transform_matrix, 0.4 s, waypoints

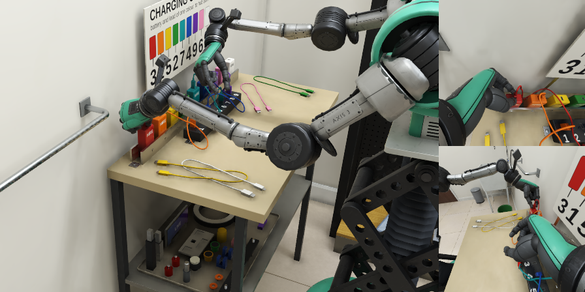R 542 -61 157, -59 27 -76, 42 91 0, 14, tips 15 26 124, 15 67 126, 6 43 74, -10 40 66, -21 39 59. L 677 133 107, 9 -66 -75, -96 -25 10, 0, tips 10 -36 124, 17 -55 125, 7 -45 62, -10 -43 56, -22 -42 51. Base. Camera 17 1188 744, 33 -80 -50, -91 -40 4
right matrix: -0.693 0.419 -0.587 0.542 0.321 0.908 0.270 -0.061 0.646 -0.002 -0.763 0.157; gripper: 0.014; thumb: 0.015 0.026 0.124; index: 0.015 0.067 0.126; middle: 0.006 0.043 0.074; ring: -0.010 0.040 0.066; little: -0.021 0.039 0.059
left matrix: 0.258 -0.962 0.094 0.677 -0.708 -0.254 -0.659 0.133 0.658 0.104 -0.746 0.107; gripper: 0.000; thumb: 0.010 -0.036 0.124; index: 0.017 -0.055 0.125; middle: 0.007 -0.045 0.062; ring: -0.010 -0.043 0.056; little: -0.022 -0.042 0.051
base: 0.000 0.000 0.000

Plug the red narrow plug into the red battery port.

right matrix: -0.695 0.418 -0.585 0.543 0.323 0.908 0.265 -0.061 0.643 -0.005 -0.766 0.156; index: 0.015 0.068 0.126; ring: -0.010 0.041 0.066; little: -0.021 0.040 0.059
left matrix: 0.264 -0.961 0.085 0.677 -0.712 -0.254 -0.655 0.131 0.651 0.112 -0.751 0.097; thumb: 0.022 -0.078 0.100; index: 0.024 -0.018 0.102; middle: 0.007 -0.044 0.063; little: -0.021 -0.041 0.052
base: 0.000 -0.001 0.000
